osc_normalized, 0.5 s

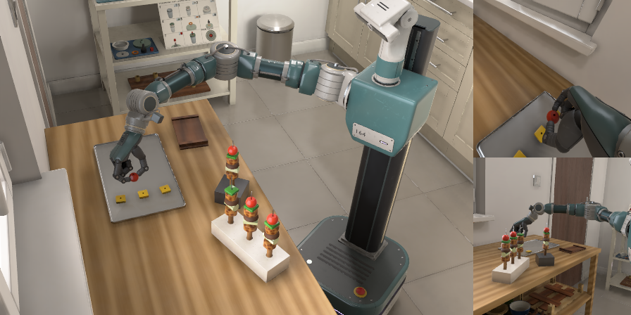R 651 -439 835, 4 35 -94, 99 -16 -2, 12, tips 17 28 106, 18 65 108, 6 44 65, -10 42 59, -21 41 53. Base. Camera 1335 469 1820, -61 -48 -63, -63 78 2

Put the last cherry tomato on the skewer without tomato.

[-0.167, 0.588, 0.343, -0.010, -0.011, -0.001, 0.81, 0.000, 0.000, 0.000, 0.000, 0.000, 0.000, 0.000, 0.000, 0.000, 0.000, 0.000, 0.000, 0.000, 0.000, 0.000, 0.000, 0.000, 0.000]
